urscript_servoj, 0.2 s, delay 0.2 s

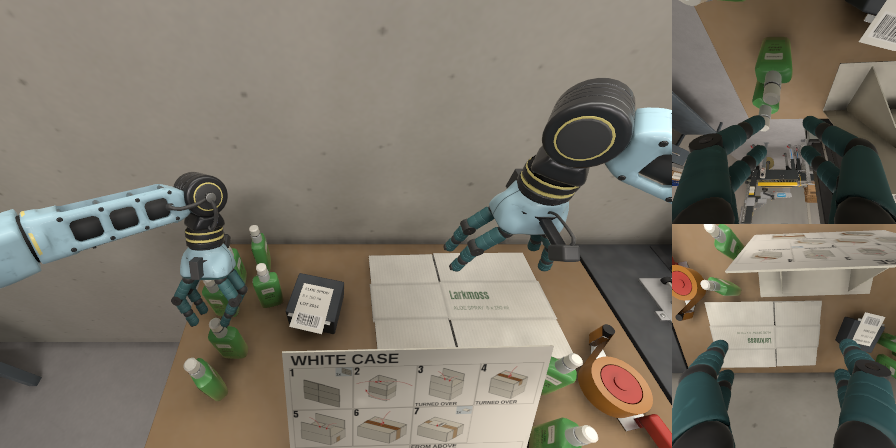R joints 90 67 -80 122 95 -98 -35, 403 -247 364, 0 0 -100, 0 100 0, 112, tips 19 -66 131, 19 66 131, -19 66 131, -19 -66 131. L joints 78 47 -96 94 -76 99 -45, 372 223 221, -54 1 -84, -3 -100 0, 38, tips 19 27 130, 19 -27 130, -19 -27 130, -19 27 130. Torso joints 906. Base. Head 0 49. Camera 132 0 743, 66 0 -75, 0 -100 0
servoj([1.5737, 1.1663, -1.4036, 2.1227, 1.6578, -1.7122, -0.6116]) # right
rq_move(0) # right
set_thumb([0.019, -0.066, 0.131]) # right
set_index([0.019, 0.066, 0.131]) # right
set_middle([-0.019, 0.066, 0.131]) # right
set_ring([-0.019, -0.066, 0.131]) # right
servoj([1.3529, 0.8275, -1.6705, 1.6356, -1.3330, 1.7250, -0.7878]) # left
rq_move(168) # left
set_thumb([0.019, 0.027, 0.130]) # left
set_index([0.019, -0.027, 0.130]) # left
set_middle([-0.019, -0.027, 0.130]) # left
set_ring([-0.019, 0.027, 0.130]) # left
set_torso([0.906])
set_base([0.000, 0.000, 0.0000])
set_head([0.0005, 0.8505])

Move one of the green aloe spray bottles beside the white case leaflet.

servoj([1.3199, 0.8351, -1.6896, 1.5817, -1.3466, 1.7279, -0.8575]) # left
rq_move(156) # left
set_thumb([0.019, 0.030, 0.130]) # left
set_index([0.019, -0.030, 0.131]) # left
set_middle([-0.019, -0.030, 0.131]) # left
set_ring([-0.019, 0.030, 0.131]) # left
set_head([-0.0011, 0.8502])
